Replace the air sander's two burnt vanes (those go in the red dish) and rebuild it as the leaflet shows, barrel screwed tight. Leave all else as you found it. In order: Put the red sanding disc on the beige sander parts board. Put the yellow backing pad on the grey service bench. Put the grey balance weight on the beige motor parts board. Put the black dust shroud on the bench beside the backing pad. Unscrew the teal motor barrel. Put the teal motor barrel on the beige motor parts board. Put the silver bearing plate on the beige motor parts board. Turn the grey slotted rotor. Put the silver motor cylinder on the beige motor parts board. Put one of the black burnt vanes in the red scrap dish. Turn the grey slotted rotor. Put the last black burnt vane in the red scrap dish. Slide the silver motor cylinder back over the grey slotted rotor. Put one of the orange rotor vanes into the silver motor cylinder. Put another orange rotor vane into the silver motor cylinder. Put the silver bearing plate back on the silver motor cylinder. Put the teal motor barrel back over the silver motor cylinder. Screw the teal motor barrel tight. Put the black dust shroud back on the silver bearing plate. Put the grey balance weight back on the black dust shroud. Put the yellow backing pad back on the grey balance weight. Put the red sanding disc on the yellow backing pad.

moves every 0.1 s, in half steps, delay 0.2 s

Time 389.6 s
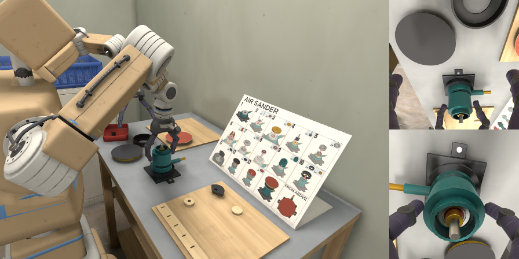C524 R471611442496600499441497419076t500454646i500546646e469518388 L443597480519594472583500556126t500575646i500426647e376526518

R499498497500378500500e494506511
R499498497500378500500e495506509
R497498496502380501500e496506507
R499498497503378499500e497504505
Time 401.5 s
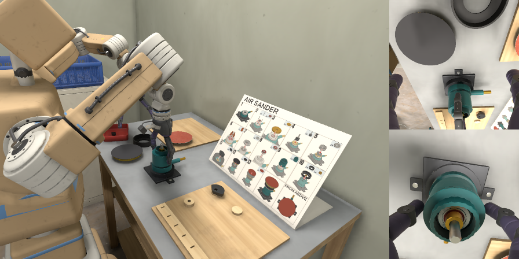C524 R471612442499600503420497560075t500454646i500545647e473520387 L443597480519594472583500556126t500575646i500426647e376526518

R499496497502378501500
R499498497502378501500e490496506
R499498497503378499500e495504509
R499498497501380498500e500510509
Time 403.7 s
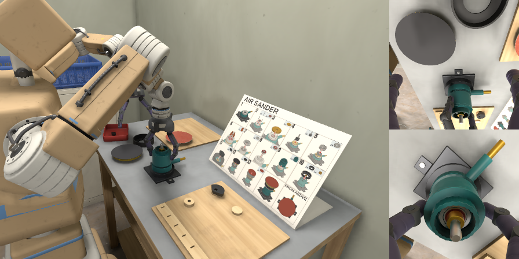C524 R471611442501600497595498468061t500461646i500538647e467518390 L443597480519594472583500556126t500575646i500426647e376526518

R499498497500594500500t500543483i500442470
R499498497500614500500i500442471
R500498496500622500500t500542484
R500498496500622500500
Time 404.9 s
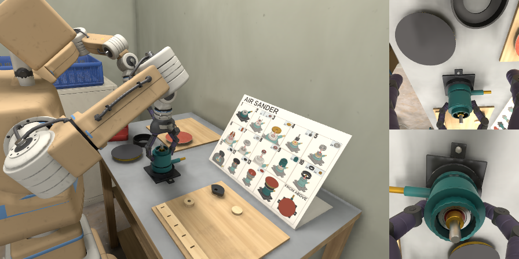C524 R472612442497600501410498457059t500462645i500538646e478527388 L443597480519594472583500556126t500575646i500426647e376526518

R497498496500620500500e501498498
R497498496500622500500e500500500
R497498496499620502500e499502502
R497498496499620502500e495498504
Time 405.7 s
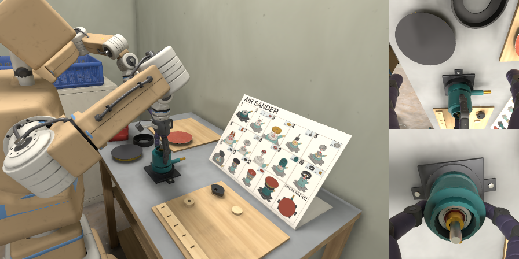C524 R471612442501600502478498598059t500462645i500538646e478527388 L443597480519594472583500555126t500575646i500426647e376526518

R499498497500614500500e493504510
R499498497500570500500
R499496497500526500500
hold
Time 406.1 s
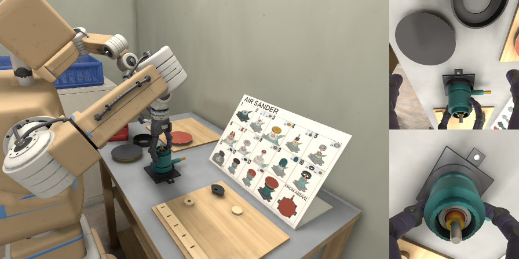C524 R471612442503600501549498587059t500462645i500538646e477527389 L443597480519594472583500556126t500575646i500426647e376526518

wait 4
R501496498
hold
hold
Rt500523495i500467491 L501494516t500488500i500512500
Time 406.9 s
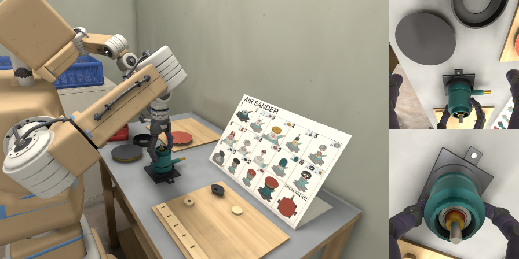C524 R471612442502600500550498587059t500462645i500538646e477527389 L443596480519594472583500556126t500575646i500426647e376526518

Rt500499500i500499500 L501492537
Rt500498500i500502500 L503496551t500489500i500511500
Rt500496500i500504500 L502502556t500500501i500501500
Rt500493500i500508500 L501518550t500496501i500507502
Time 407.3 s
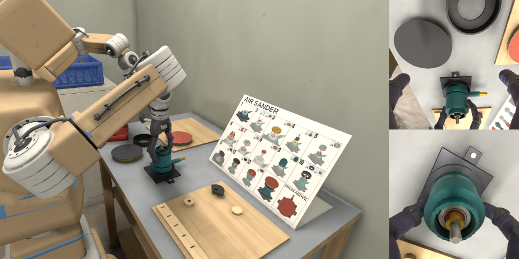C524 R471612442503600500551498586064t500459646i500540646e477527389 L443596488519594471583500555108t500563646i500438647e375526519

Rt500493500i500508500 L502536544t500500499i500502500
Rt500495500i500505500 L502550530t500498499
R500494496t500499500i500501500 L499556520i500501500
R500476496 L499558511t500494501i500509501
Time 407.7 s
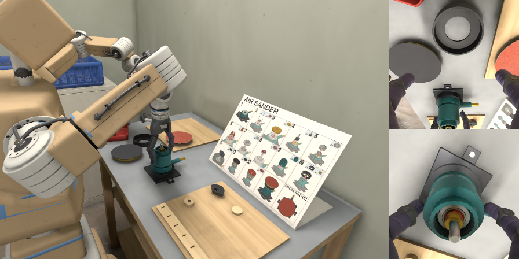C524 R471612442503600500552498585078t500452646i500547647e477527389 L443603497519594471583500555104t500561646i500441648e374531521

R497454496 L498558504t500498500i500502500
R497434496e473458491 L498552499t500501500i500497499
R503426495500496500500t500506500i500494500e464446486 L499538497
R516440486500472500500t500512500i500488500e477456479 L499518497
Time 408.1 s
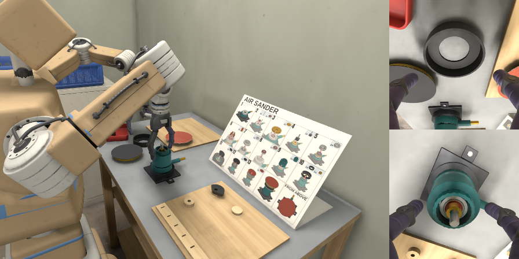C524 R471603442503600501552498585078t500453646i500547647e474522388 L443616499519594471583500555098t500559647i500444648e376537523

R533458476500446500500t500512500i500488500e494468472
R549476467500430500500t500501500i500498500
R556486462499424502500t500511498i500484497
R559492461499422502500t500504500i500496500
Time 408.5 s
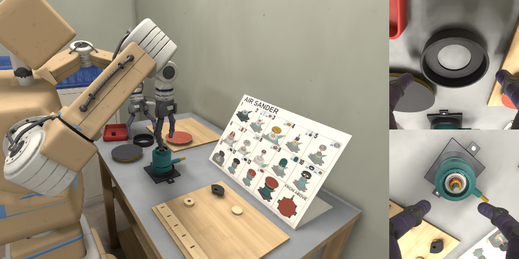C524 R478594438502600502521498598056t500464646i500536647e472513381 L443619499519594471583500555105t500561646i500440647e376539524

R559496461500420500500t500514498i500479496
R559502461500420500500t500499501i500503501
R560506459498420499500i500504501
R559508461498420499500e519510485
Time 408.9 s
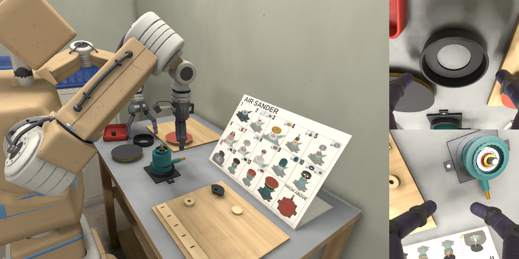C524 R491593431500600502463498593034t500473645i500523645e476511374 L443619499519594472583500556105t500561646i500440647e376539524

R559510461501420498500e532522485
R556516462500420500500e536530487
R556520462498420499500e535534494
R554526463499420497500e531534496
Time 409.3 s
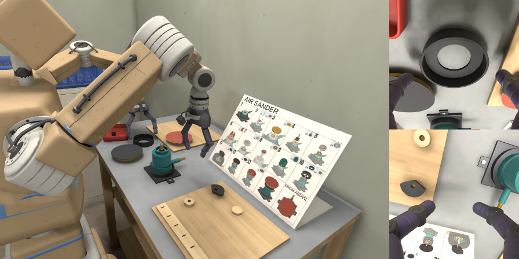C524 R504596423499600502418498557047t500468646i500532646e482514369 L443619499519594472583500556105t500561646i500440647e376539524

R550532465499422497500e527532496
R546538468499420497500e526536498
R542544472499420497500e526538498
R532554478499420497500e527542501
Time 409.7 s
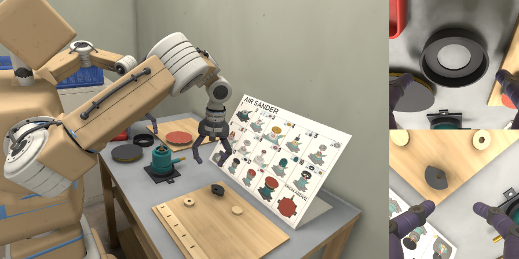C524 R515603416499600501400499501047t500468646i500532647e489521367 L443619499519594472583500556105t500561646i500440647e376539524

R522556484501424498500e525542500
R510552489501444498500e522542500
R503542495501464498500
R499522497
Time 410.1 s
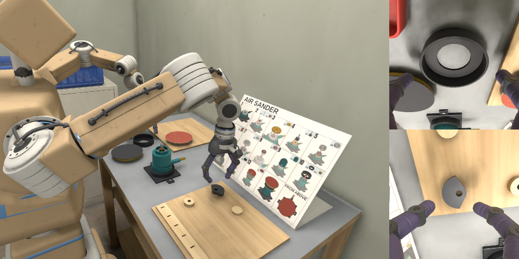C524 R521617413499600500414499449047t500468646i500532647e494529366 L444619499519594472583500556105t500561646i500440647e376539524

hold
R496496498500500500500
hold
hold
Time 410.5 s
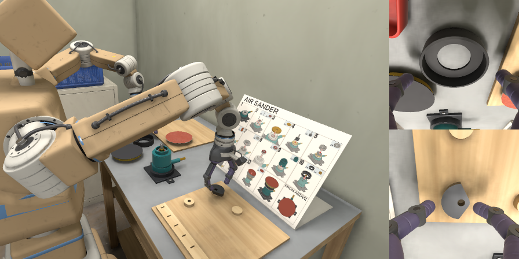C524 R521618413499600500417499445047t500468646i500532647e495531366 L443619499519594472583500556105t500561646i500440647e376539524

hold
hold
R497498496
R496500498
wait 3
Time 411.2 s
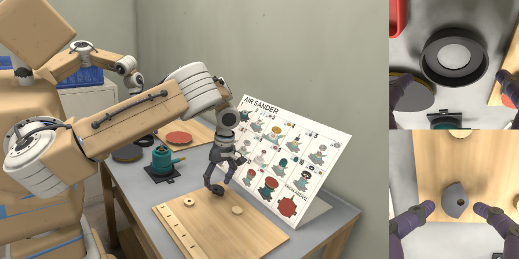C524 R521619413499600500417499445047t500468646i500532647e495531366 L443619499519594472583500556105t500561646i500440647e376539524

R497506496 L497512501
R497514494 L496524503
R497518496 L497530501
R496516498 L498528499
L499516497
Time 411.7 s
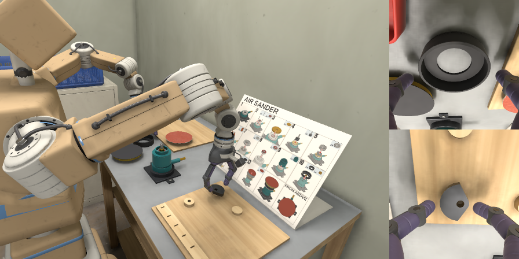C524 R521621412499600500417499445047t500468646i500532647e496533366 L443623500519594471583500555105t500561646i500440647e376541524

hold
R499498497
R499498497 L498498499
L498498499t500494500i500504500
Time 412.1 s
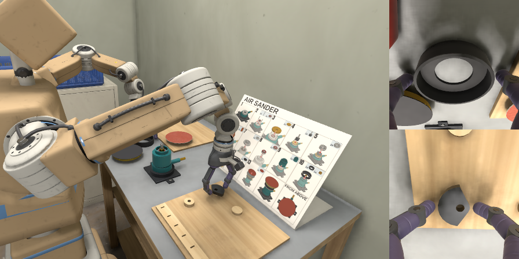C524 R521623413499600500417499445047t500468646i500532647e496533366 L443626500519594472583500555105t500561646i500440647e377543525

hold
hold
Li500504500
Li500504500
Lt500499500i500504500
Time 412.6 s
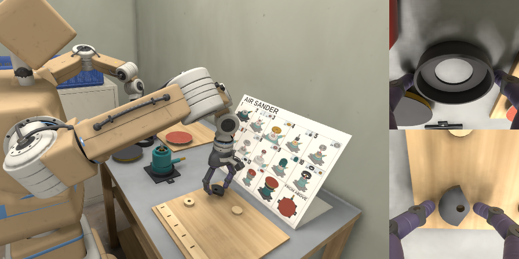C524 R521623413499600500417499445047t500468646i500532647e496533366 L443626500519594472583500556093t500555646i500446647e377543525

Lt500498500i500504500
Lt500497500i500499500
Lt500499500i500504500
Lt500493500i500512500
Lt500488500i500522500
Lt500486500i500522500
L499494497t500484500i500523499
L499480497
L499462497e503472490
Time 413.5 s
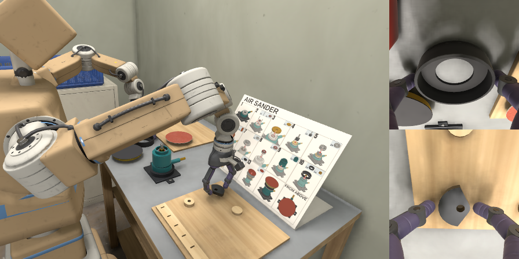C524 R521623413499600500417499445047t500468646i500532647e496533366 L443626500519594472583500556088t500554646i500449647e377543525

L501436489e503460486
L507416479
L515408463
L523416447
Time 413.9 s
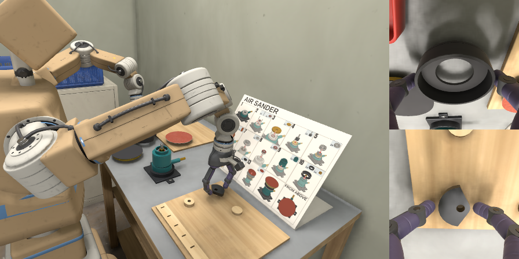C524 R521623413499600500417499445047t500468646i500532647e496533366 L444616499520594472583499556088t500554646i500449647e376535522

L528428433
L534436423499500502500
L538448414
L538460410
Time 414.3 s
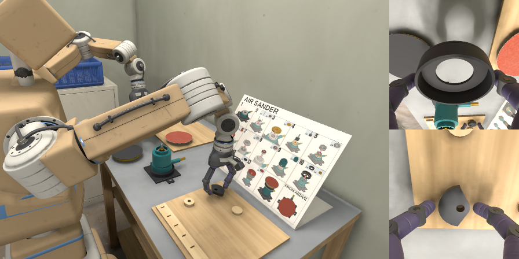C524 R521623413499600500417499445047t500468646i500532647e496534366 L449600487519594472583499556088t500554646i500449647e382527516

L539470408
L540476406
L540484406
L540492406e556492437
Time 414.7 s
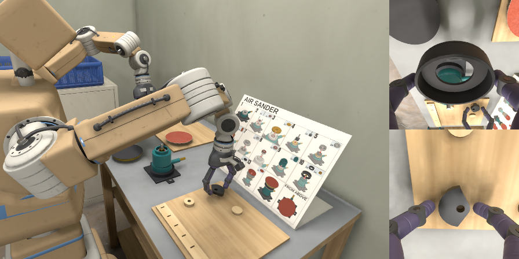C524 R521623412499600500417499445047t500468646i500532647e496534366 L460592466519594472583500556088t500554646i500449647e394523505

L538502411
L535512417
L524524441
L512532468
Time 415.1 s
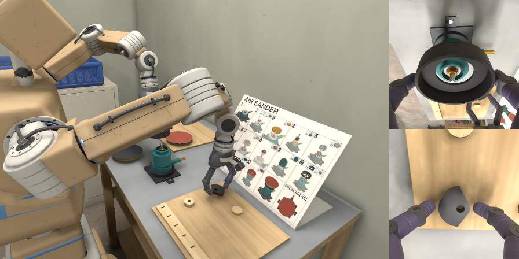C524 R521623412499600500417499445047t500468646i500532647e496533366 L468592447518594472583501556088t500554646i500449647e405522492

L503532490
L498528499
L496516500
L496504500
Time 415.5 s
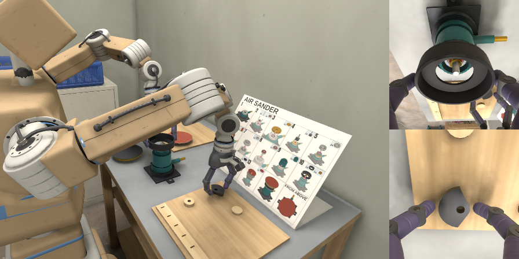C524 R521623412499600500417499445047t500468646i500532647e496533366 L471599442519594472583500556088t500554646i500449647e409526490

hold
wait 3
L496496503
hold
L496498503
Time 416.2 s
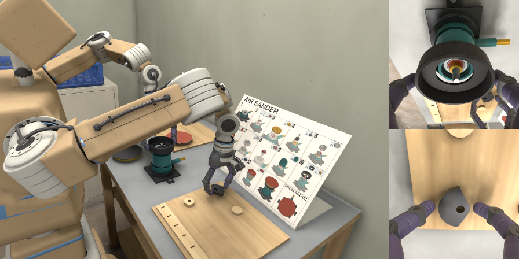C524 R521623412499600500416499445047t500468646i500532647e496533366 L470600442519594472583500556088t500554646i500449647e409527491

hold
hold
L498498499
L498500499501500498500
L498508499
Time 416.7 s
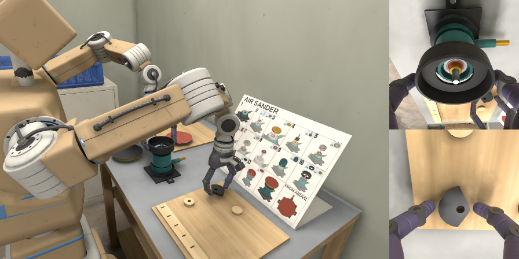C524 R521623412499600500417499445047t500468646i500532647e496533366 L470600443519594472583500556088t500554646i500449647e409527491

L497514501
L496516500
L497512501
L497506501
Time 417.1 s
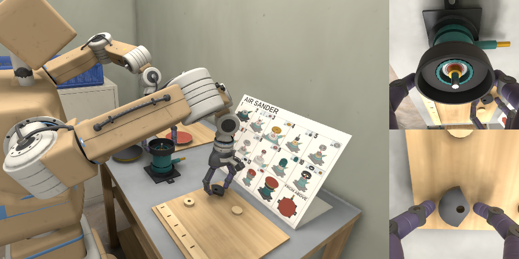C524 R521623412499600500417499445047t500468646i500532647e496533366 L471603443519594472583499556088t500553646i500449647e410529492

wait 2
Lt500488500i500517500
Rt500504500i500495500 Lt500496500i500506500
R495496502 Lt500501500i500499500
Rt500504500i500495500 Lt500503500i500497500
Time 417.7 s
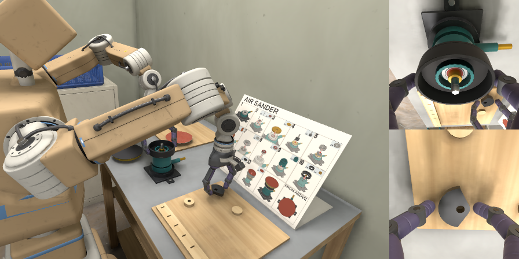C524 R521623412499600500417499445046t500468646i500531647e496533366 L471604443520594472583499556089t500554646i500448647e410529492

Rt500504500i500495500 Lt500505500i500495500
R498498499t500504500i500495500 Lt500507500i500492500
Rt500499500i500499500 Lt500505500
Rt500504499i500492498 Lt500502500i500496500
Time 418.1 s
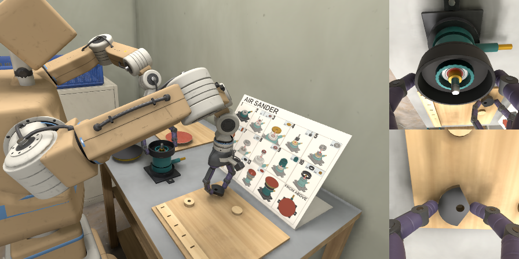C524 R521623413499600500416499445037t500473646i500527647e496533366 L471604443519594472583499556097t500558646i500445647e410529492

Rt500509497i500485495
Rt500514496i500480493
hold
hold
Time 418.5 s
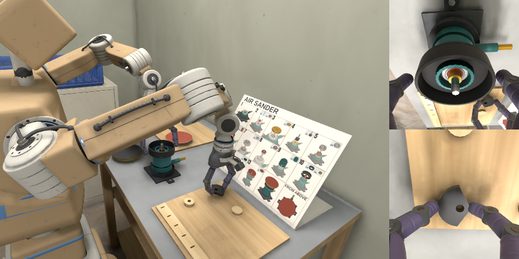C524 R521623413499600500417499445034t500474645i500525646e496534366 L471604443519594472583499556105t500561646i500440647e410529492

hold
L496494500t500505500i500495500
L496482500t500510501i500486500
R496494500 L497468501t500510501
R496480500 L493454505t500508500
R496464500 L481446510t500504499
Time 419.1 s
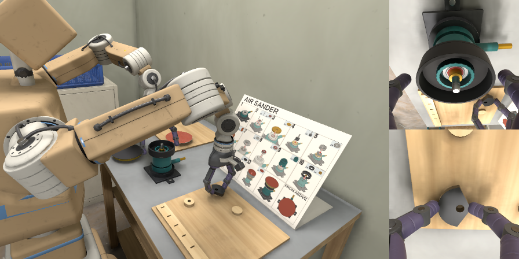C524 R521623413499600500417499445034t500474646i500525646e496533366 L471602443520594472583499556122t500569647i500430647e409528491

R491438504 L454454528
R481420510 L427472548
R466412521 L412490560e433494571
R451418529 L409506561e429504571
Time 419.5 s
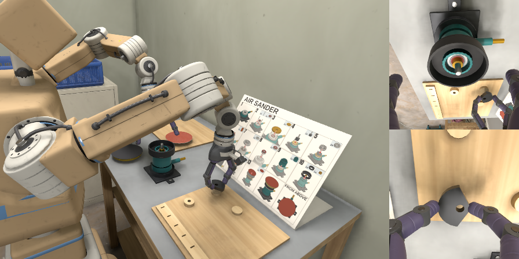C524 R520614413499600500416500445034t500474646i500525646e493527366 L464593447520594472583499556126t500574646i500425647e401523499

R440430536 L413522558e434518565
R430442542e457466534 L416536557e435528563
R424456546e456470536 L424554550
R423464548e455476538 L435568543
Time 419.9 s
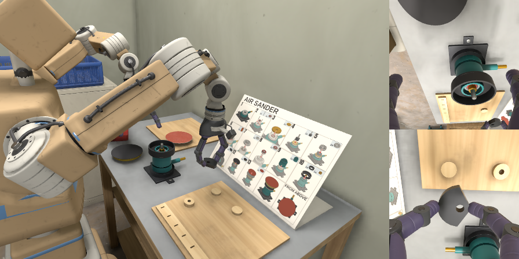C524 R509597420500600500416500445034t500474646i500525646e485518370 L446595460521594472583499556126t500574646i500425647e385526514

R419474550500498500500e456484540 L452580531
R417482551e459492544 L467582519
R417490551e462502546 L483566507501500503500
R420498549e464506547 L493544501
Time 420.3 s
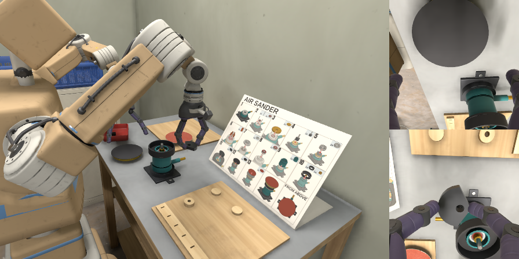C524 R490591433500600500417500444034t500474646i500525646e475514378 L433613469520594472583499556126t500574646i500425647e378536522

R430510542 L499520497
R441518535
R466522518 L499498497
R486522504
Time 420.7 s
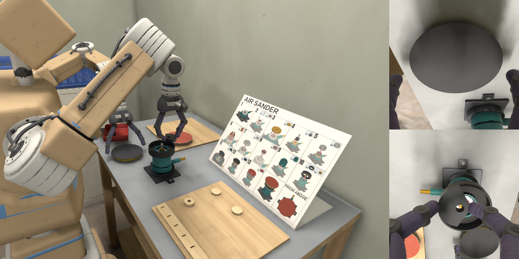C524 R476592442500600500417500444034t500474646i500525646e469515387 L432620469519594472583500555126t500574646i500425647e379540523

R497514496
hold
hold
hold
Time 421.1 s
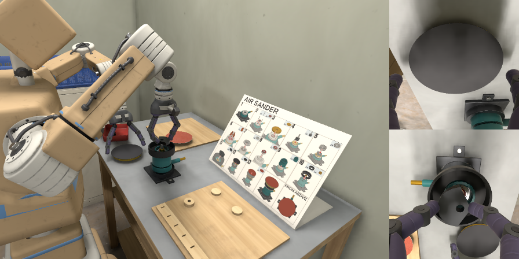C524 R473596443500600500417500444034t500474646i500525646e470517388 L432620469519594472583500556126t500574646i500425647e379540523

hold
hold
R502498496 L503496495
hold
hold
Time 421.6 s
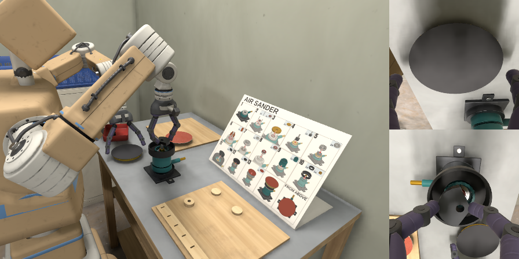C524 R473596443500600500417500444034t500474646i500525646e470517388 L432620469519594472583500556126t500574646i500425647e379540523

L499498497
hold
L499500497
R497498496 L501508498
R496500495502502501500 L502520501
L500526500
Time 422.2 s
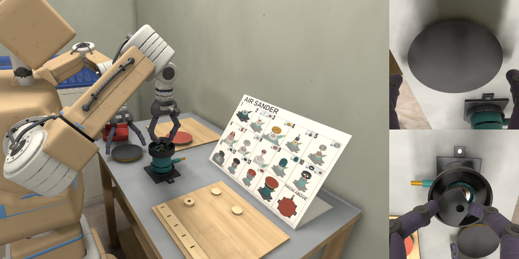C524 R473596443500600500417500444034t500474646i500525646e470517388 L432620469519594472583500556126t500574646i500425647e380540523

R499500497 L499524497
R499506497 L499512497
R497512496
R498516495
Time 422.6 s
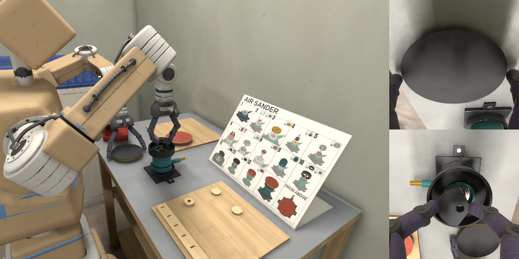C524 R473597443499600501416500445034t500474646i500525646e471518387 L433626469519594472583500556126t500574646i500425647e381544523

R499516497
R499514497
R499510497
hold
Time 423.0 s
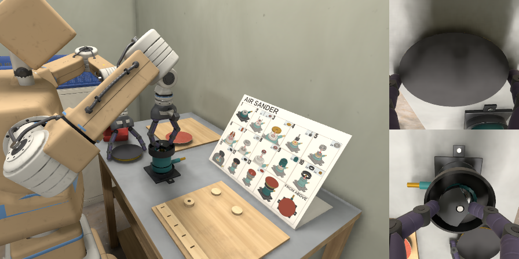C524 R473601443499600501417500445034t500474646i500525646e472520388 L433626469519594472583500556126t500574646i500425647e381544523

R498500495
hold
hold
Rt500510497i500486496 Lt500495500i500506500
